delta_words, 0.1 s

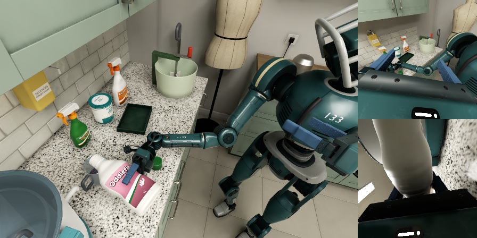R -128 628 314, -37 2 -93, -7 100 5, 61. L 301 287 300, -49 16 86, 85 30 43, 110. Camera 744, 5 69 72, 100 -8 0

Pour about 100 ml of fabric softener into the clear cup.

R right 1 up 2 tipaway 0 close 10 L right 1
